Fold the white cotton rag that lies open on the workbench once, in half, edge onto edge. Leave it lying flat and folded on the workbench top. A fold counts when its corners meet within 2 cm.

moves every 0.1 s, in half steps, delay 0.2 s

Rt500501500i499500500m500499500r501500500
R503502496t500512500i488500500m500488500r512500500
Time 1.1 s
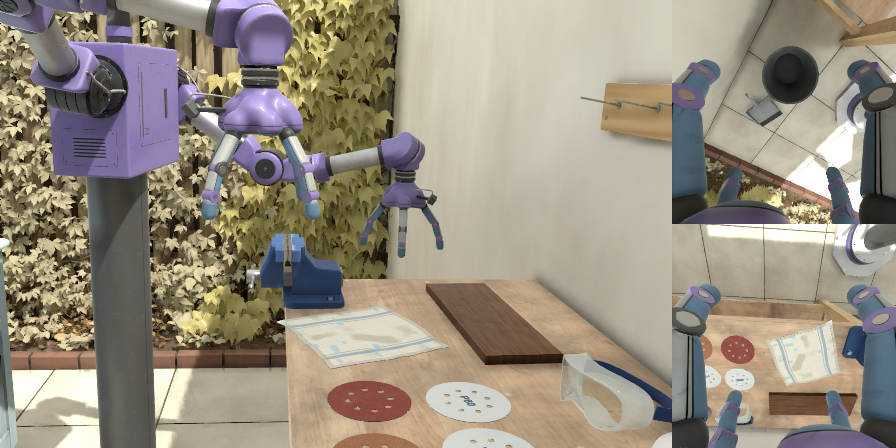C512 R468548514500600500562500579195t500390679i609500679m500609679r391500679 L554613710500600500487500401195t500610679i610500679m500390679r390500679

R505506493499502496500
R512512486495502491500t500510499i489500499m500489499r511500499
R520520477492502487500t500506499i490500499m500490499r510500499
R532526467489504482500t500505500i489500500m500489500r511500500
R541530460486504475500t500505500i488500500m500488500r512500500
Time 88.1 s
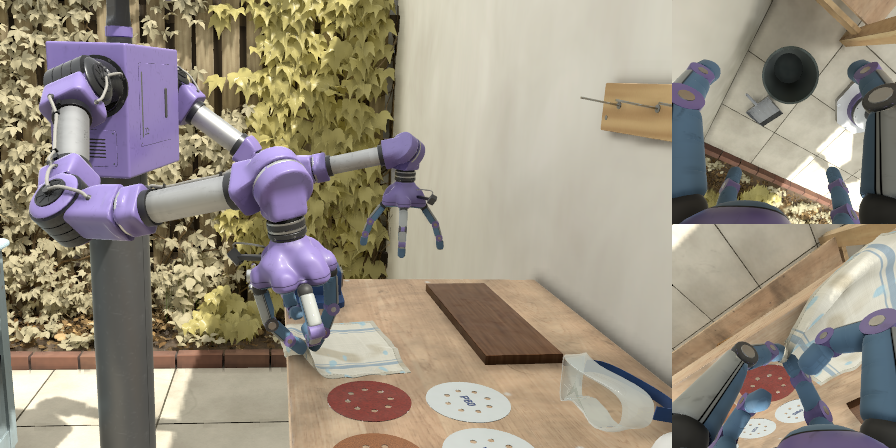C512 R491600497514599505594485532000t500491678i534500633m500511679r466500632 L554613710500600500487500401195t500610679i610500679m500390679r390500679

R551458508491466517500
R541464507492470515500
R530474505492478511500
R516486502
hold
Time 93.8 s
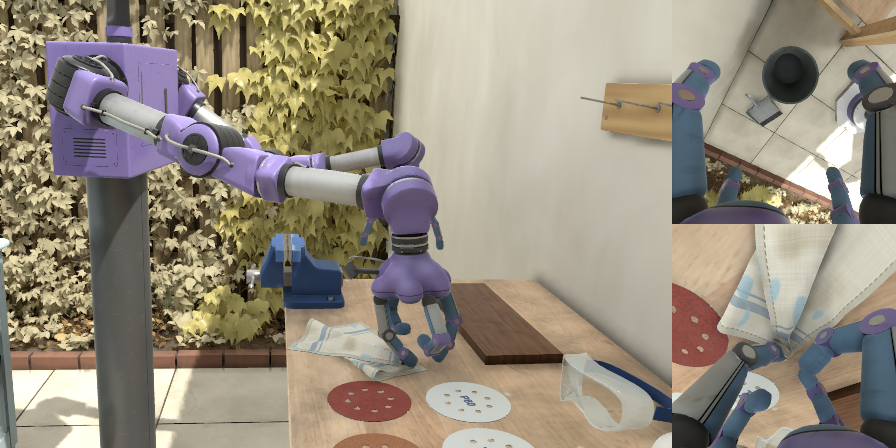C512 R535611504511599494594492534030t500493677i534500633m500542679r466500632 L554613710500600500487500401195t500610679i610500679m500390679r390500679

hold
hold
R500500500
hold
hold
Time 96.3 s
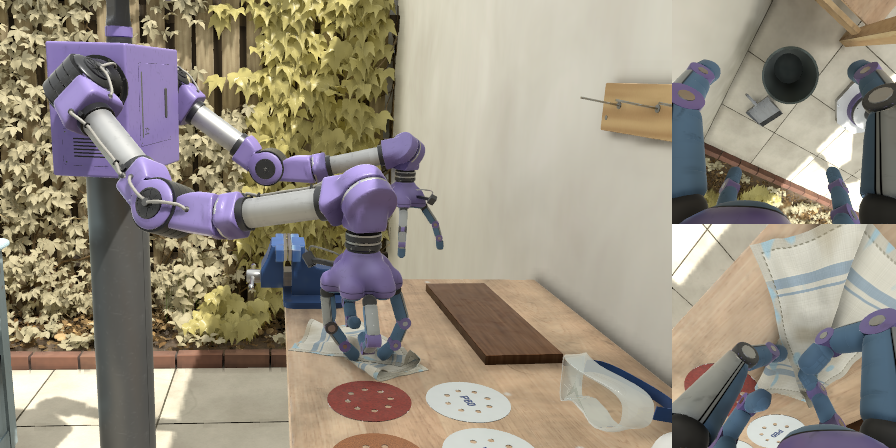C512 R511611509500600500599500517030t500493677i534500633m500542678r466500632 L554613710500600500487500401195t500610679i610500679m500390679r390500679

hold
R492504501500504500500
R484504501500506500500
R478502501500508502500
R478502501500508502500
R479504503500510502500
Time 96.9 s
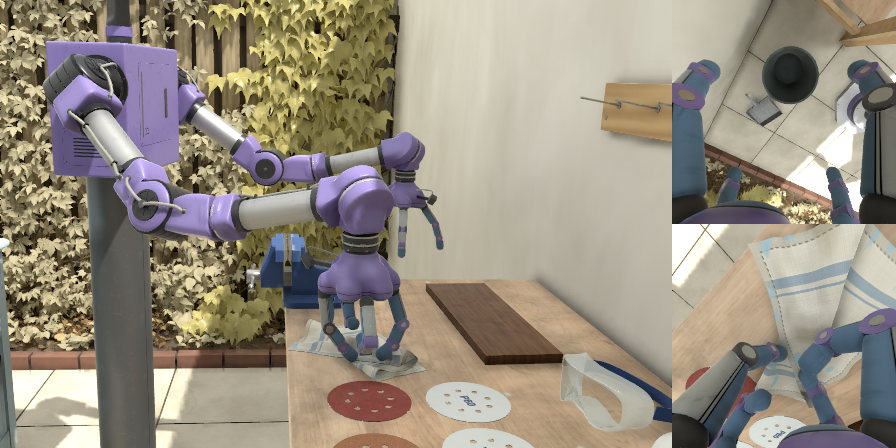C512 R509611509501600500599499514030t500493677i534500633m500542678r466500632 L554613710500600500487500401195t500610679i610500679m500390679r390500679

R479504503500510502500
R480504501500508502500
R482502499502506502500
R488504500502504500500
hold
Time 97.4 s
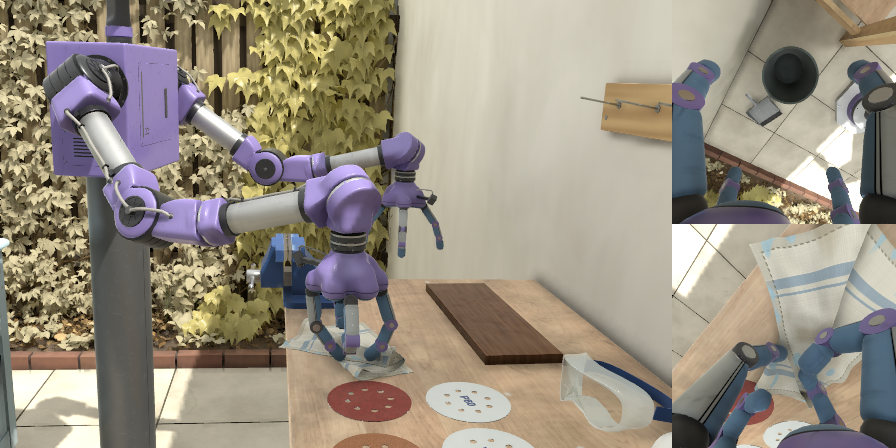C512 R504611509500600499600500507030t500493677i534500633m500543678r466500632 L554613710500600500487500401195t500610679i610500679m500390679r390500679

hold
hold
R498484500
R496466501
R485454506501496496500
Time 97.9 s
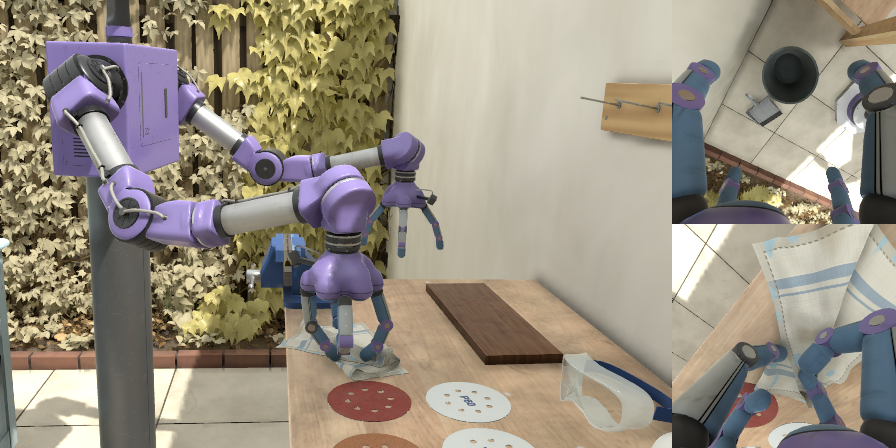C512 R503611509501600500600499505030t500493677i534500633m500543678r466500632 L554613710500600500487500401195t500610679i610500679m500390679r390500679

R468458511501490492500
R449478516502484486500
R440500523505478483500
R435510526507478481500
R439510525507478483500
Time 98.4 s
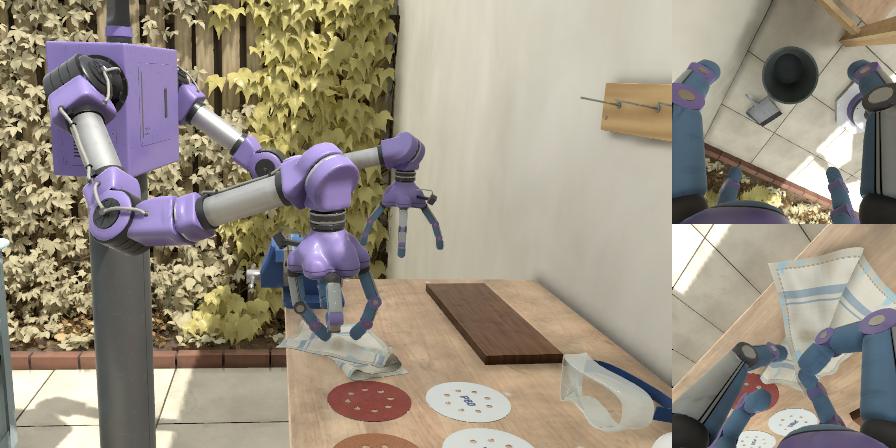C512 R495603512508600501599492513030t500493677i534500633m500543678r466500632 L554613710500600500487500401195t500610679i610500679m500390679r390500679

R444508522504480485500
R448508520504482485500
R454506519506484485500
R463504516506486489500
R478502509505490493500
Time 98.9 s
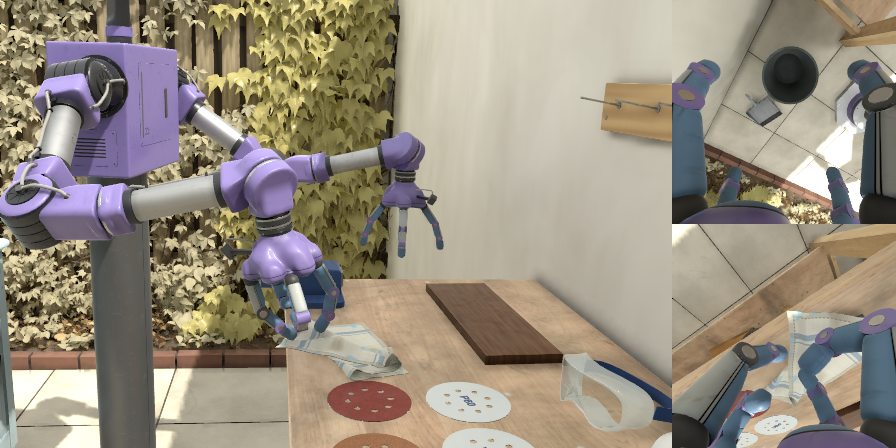C512 R481605518522597506593477530030t500493677i534500633m500543678r466500632 L554613710500600500487500401195t500610679i610500679m500390679r390500679

R491502503503496496500
hold
hold
R500500500
Rm500512501
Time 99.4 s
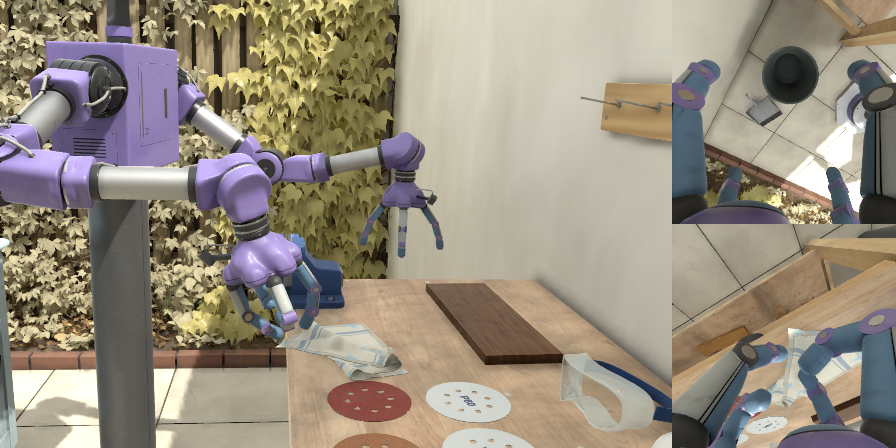C512 R477606519526596509590472534030t500493677i534500633m500543678r466500632 L554613710500600500487500401195t500610679i610500679m500390679r390500679

Rm500517503
Rm500517503
Rm500517502
Rm500518501
Rm500518500
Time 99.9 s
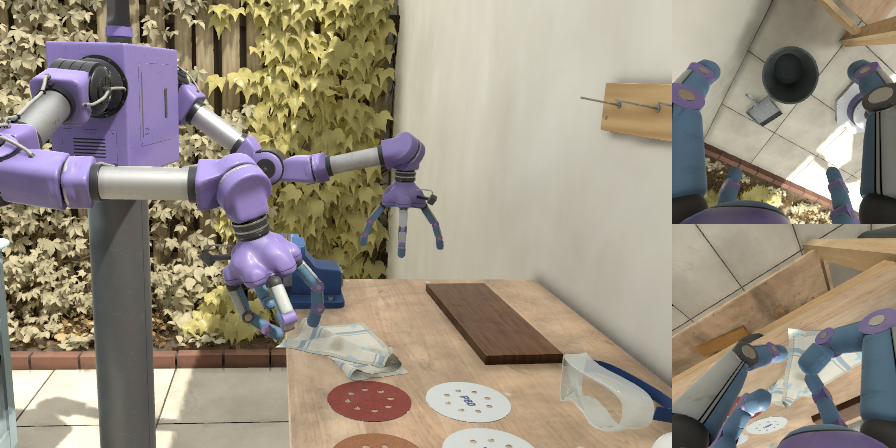C512 R477606519526596510590472534049t500493677i534500633m500562682r466500632 L554613710500600500487500401195t500610679i610500679m500390679r390500679

Rm500518499
Rm500518498
Rm500515499
Rm500511499
Rm500508500
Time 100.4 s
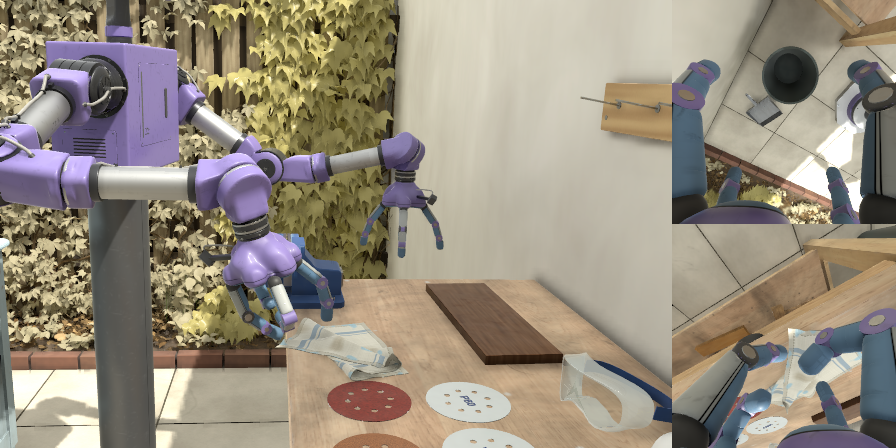C512 R477606519526596510590472534077t500493677i534500633m500589681r466500632 L554613710500600500487500401195t500610679i610500679m500390679r390500679

Rm500507500
Rm500507500
Rm500507499
R500512500502500498500m500507499
R500524500503500494500m500507499
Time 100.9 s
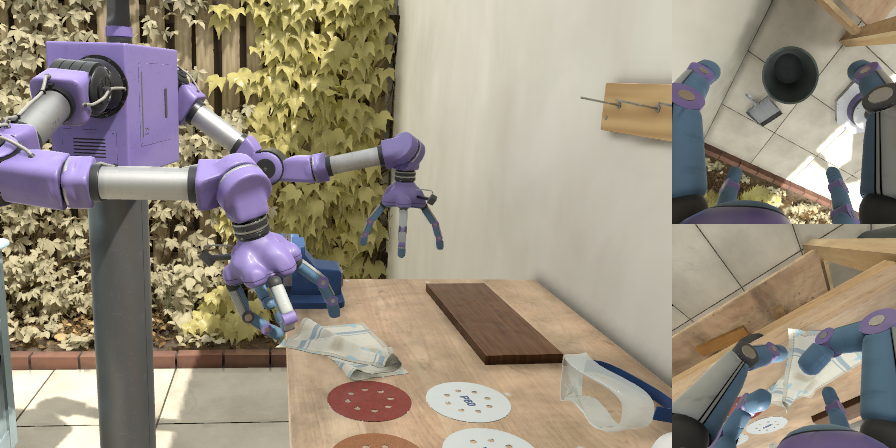C512 R477606519526596510590472534090t500493677i534500633m500602680r466500632 L554613710500600500487500401195t500610679i610500679m500390679r390500679

R500534500504500490500m500506499
R500536500502500490500
R500534500502500490500
R502530502504500490500
R500528502504500490500
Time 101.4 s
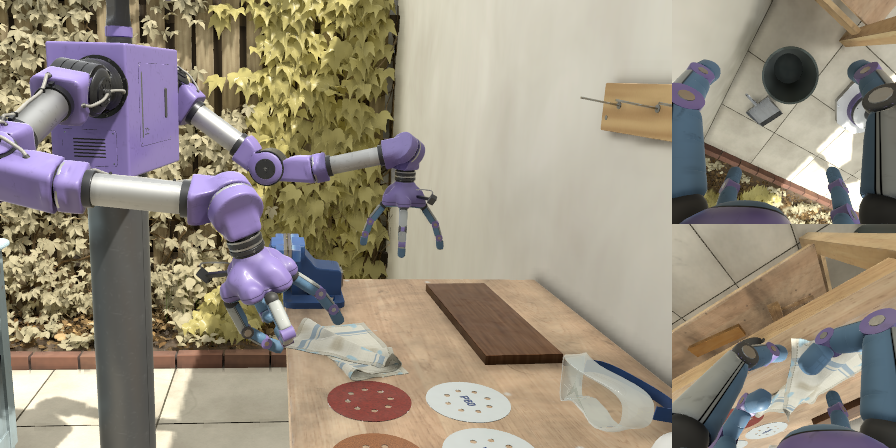C512 R477614520532594512588465533098t500493677i534500633m500610679r466500632 L554613710500600500487500401195t500610679i610500679m500390679r390500679

R500528502504500490500
R499520508503500492500
R499510516
R499504520500500498500
R499500520
